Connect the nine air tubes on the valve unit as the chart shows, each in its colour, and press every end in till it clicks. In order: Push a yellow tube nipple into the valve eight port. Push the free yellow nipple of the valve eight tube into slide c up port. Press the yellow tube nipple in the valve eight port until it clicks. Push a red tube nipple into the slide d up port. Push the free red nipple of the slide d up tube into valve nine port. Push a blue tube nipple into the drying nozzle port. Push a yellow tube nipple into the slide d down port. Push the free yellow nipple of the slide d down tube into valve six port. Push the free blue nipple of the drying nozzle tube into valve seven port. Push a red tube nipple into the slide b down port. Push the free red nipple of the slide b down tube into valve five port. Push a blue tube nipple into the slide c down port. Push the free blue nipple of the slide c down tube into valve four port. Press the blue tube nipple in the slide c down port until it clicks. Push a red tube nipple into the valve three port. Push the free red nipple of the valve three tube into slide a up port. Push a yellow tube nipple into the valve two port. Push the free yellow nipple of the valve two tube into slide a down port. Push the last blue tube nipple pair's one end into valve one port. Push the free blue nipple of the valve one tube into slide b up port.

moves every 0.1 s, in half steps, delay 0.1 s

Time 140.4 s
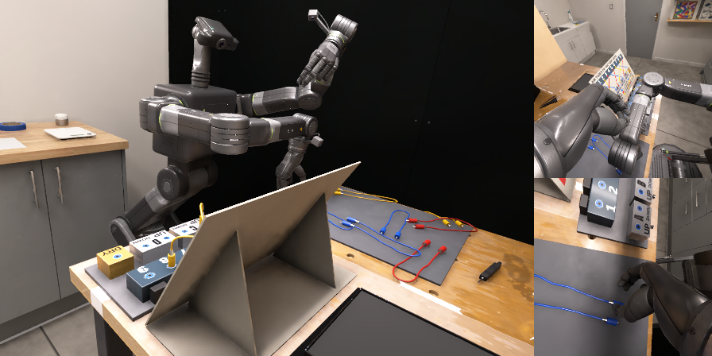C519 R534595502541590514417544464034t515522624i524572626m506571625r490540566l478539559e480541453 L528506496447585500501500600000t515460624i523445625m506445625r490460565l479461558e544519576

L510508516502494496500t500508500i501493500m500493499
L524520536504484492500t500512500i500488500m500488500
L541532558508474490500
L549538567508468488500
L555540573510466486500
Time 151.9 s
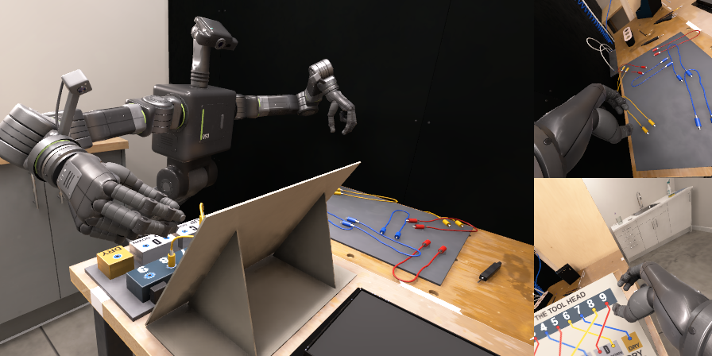C519 R470548343587544521526496403034t515522624i524572626m506571625r490540566l478539559e392543427 L570547541499600497412500547027t515474624i523432625m506432626r490460566l479461559e548533625

R357518412500546490500
R367514432500542492500
R379512447500536494500
R396508461498532494500
R420506473498524496500
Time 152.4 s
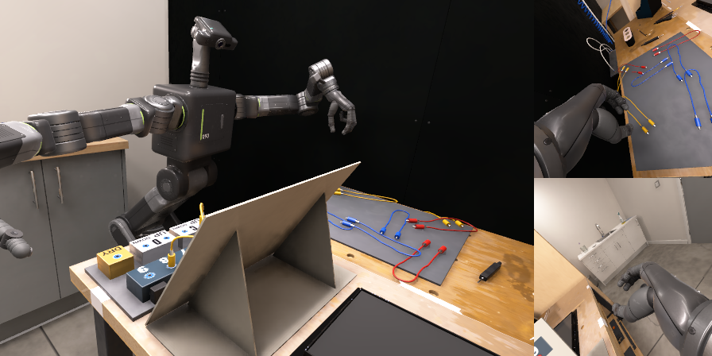C519 R435553319592536486487497401034t515522624i524572626m506571625r490540566l478539559e389543428 L570547541499600497412500547027t515474624i523432625m506432626r490460566l479461559e548533626

R442504483500518498500
R466502492500510500500
hold
R496496502
hold
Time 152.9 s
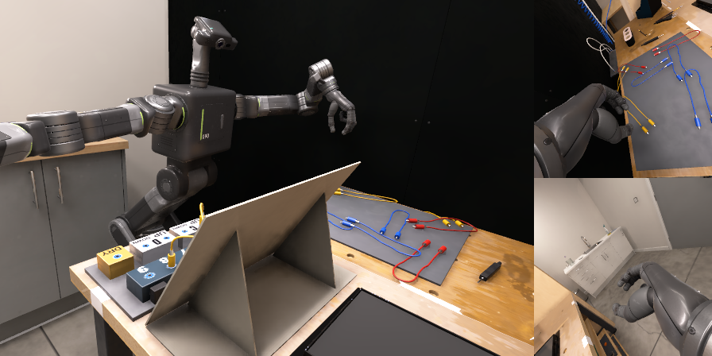C519 R421555314590534473473496404034t515522624i524572626m506571625r490540566l478539559e388544428 L570547541499600497412500547027t515474624i523432625m506432626r490460566l479461559e548533626

hold
hold
hold
hold
R504498506
R506498506
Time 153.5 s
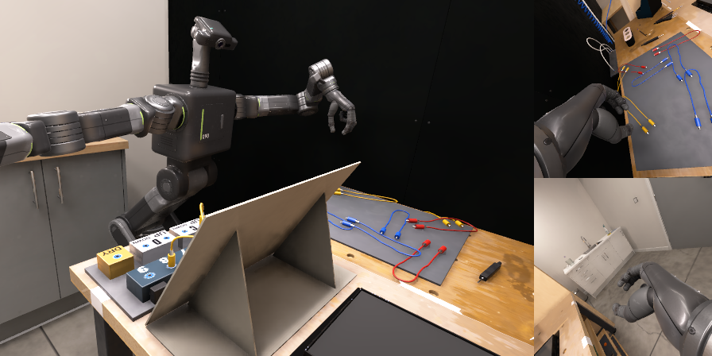C519 R421554314590534473473496404034t515522624i524572626m506571625r490540566l478539559e388544428 L570547541499600497412500547027t515474624i523432625m506432626r490460566l479461559e548533626

R502496506
hold
hold
hold
R500500502
R496512500500502506500
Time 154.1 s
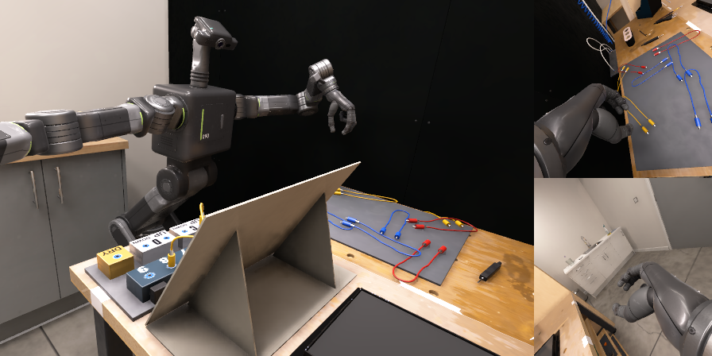C519 R421554314590534473473496404034t515522624i524572626m506571625r490540566l478539559e387543429 L570547541499600497412500547027t515474624i523432625m506432626r490460566l479461559e548533626

R488536498502506518500
R474568496502510532500
R454600495503514548500
R432626495503514562500
R410640499501514576500
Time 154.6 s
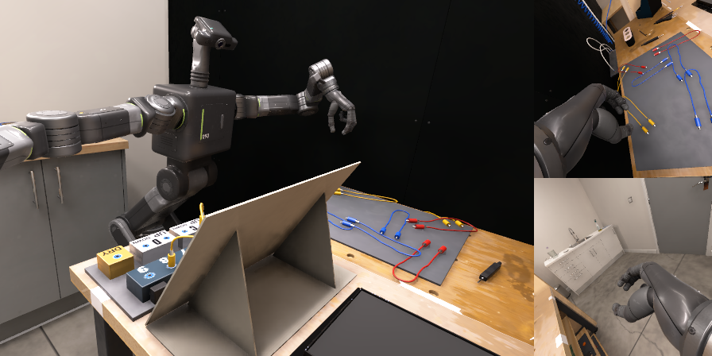C519 R416569313580552469468492405034t515522624i524572626m506571625r490540566l478539559e386545429 L570547541499600497412500547027t515474624i523432625m506432626r490460566l479461559e548533626

R386644507499510588500
R364632518497506598500
R348616528497500604500
R338594534495492610500
R340570538497482610500
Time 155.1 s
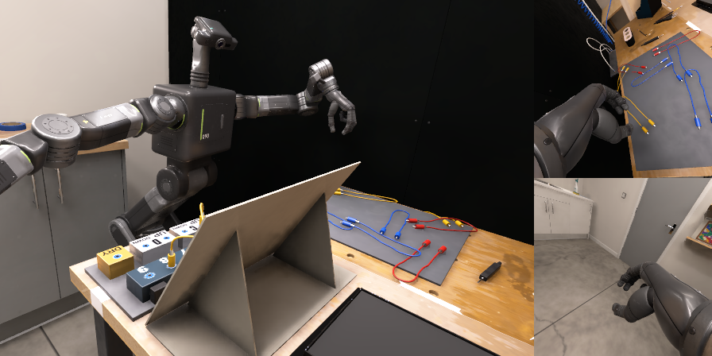C519 R383605315518591464478468408034t515522624i524572626m506571625r490540566l478539559e385549430 L570547541499600497412500547027t515474624i523432625m506432626r490460566l479461559e548533626

R346546540501474608500
R360528542505468602500
R380514539507464594500
R400506537509464582500
R420500535511466568500
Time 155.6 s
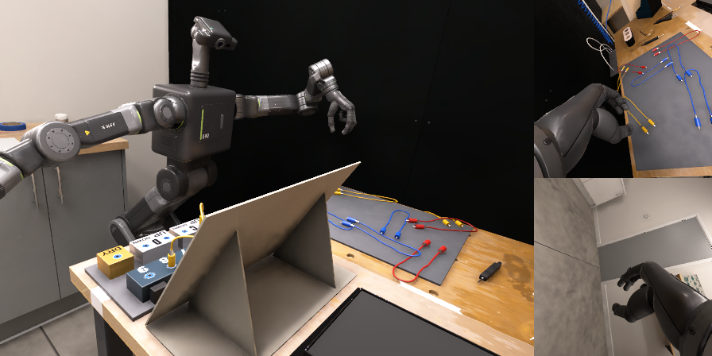C519 R344617324448575459532472409034t515522624i524572626m506571625r490540566l478539559e381552432 L570547541499600497412500547027t515474624i523432625m506432626r490460566l479461559e548533626

R438498531513470556500
R456498525513476544500
R472498518510484530500
R484498512506492516500
R496496506
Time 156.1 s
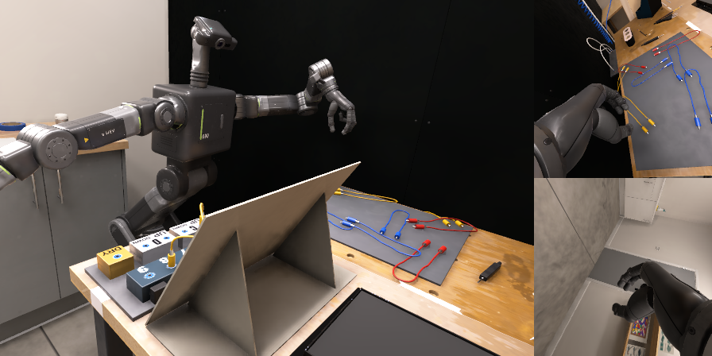C519 R328617330430551449560502420034t515522624i524572626m506571625r490540566l478539559e378554434 L570547541499600497412500547027t515474624i523432625m506432626r490460566l479461559e548533626

hold
hold
hold
R502498504
R506514510502498500500
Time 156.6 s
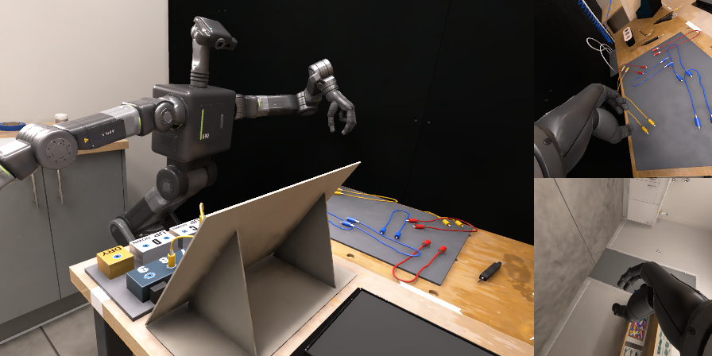C519 R327616331430549449560504420034t515522624i524572626m506571625r490540566l478539559e378554434 L570547541499600497412500547027t515474624i523432625m506432626r490460566l479461559e548533626

R516546524510496498500
R529590546518492498500
R545628571526486496500
R563662599534482492500
R582684629542478488500
